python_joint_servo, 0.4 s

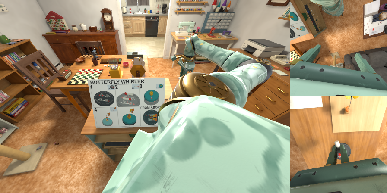R joints 104 127 -95 95 -133 114 -108, 111 -685 189, -1 0 -100, 63 -78 0, 12. L joints 167 45 -107 104 -92 139 -173, 286 219 569, 13 0 -99, -1 100 0, 110. Torso joints 396. Base. Head -63 46. Camera 83 -72 574, 32 -62 -72, -89 -45 0
right.servo_j([1.814, 2.225, -1.662, 1.661, -2.329, 1.989, -1.894])
right.gripper.move(0.012)
left.servo_j([2.920, 0.781, -1.875, 1.811, -1.603, 2.432, -3.012])
left.gripper.move(0.110)
torso.move(0.396)
base.move(0.000, 0.000, 0.000)
head.move(-1.100, 0.801)

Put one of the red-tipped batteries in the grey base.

right.servo_j([1.814, 2.324, -1.742, 1.465, -2.270, 1.839, -2.152])
right.gripper.move(0.000)
left.servo_j([2.919, 0.781, -1.875, 1.811, -1.603, 2.431, -3.011])
